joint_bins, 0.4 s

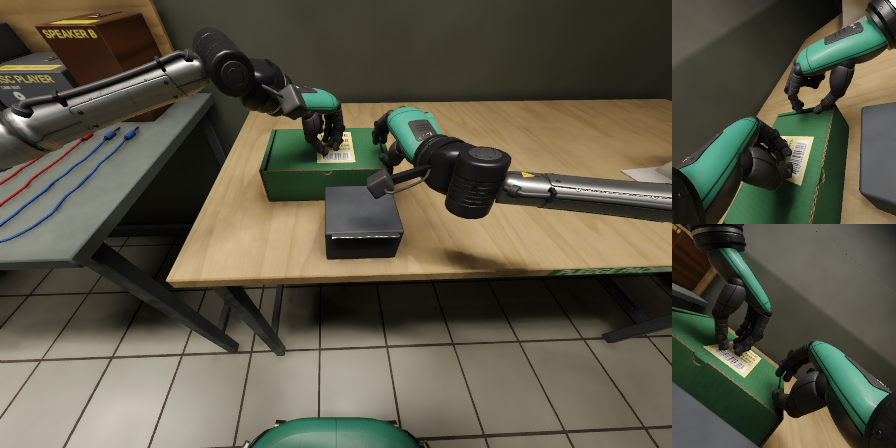R joints 114 56 -102 126 5 -54 93, 632 -90 101, 66 17 -74, 72 18 68, 18, tips 16 31 123, 24 63 125, 7 63 125, -10 40 66, -22 39 60. L joints 108 40 -81 96 80 -48 11, 642 15 96, 18 -17 -97, -65 72 -25, 8, tips 13 -36 123, 21 -59 126, 4 -60 125, -13 -60 122, -28 -62 109. Torso joints 98. Base. Head 0 30. Camera 234 0 336, 65 0 -76, 0 -100 0

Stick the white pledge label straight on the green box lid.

148 127 136 127 177 125 103 210 128 115 124 128 141 129 128 141 128 128 128 128 128 128 128 137 127 134 128 131 114 135 120 130 144 128 128 117 128 128 117 128 128 120 128 128 120 128 128 128 128 128 128 128
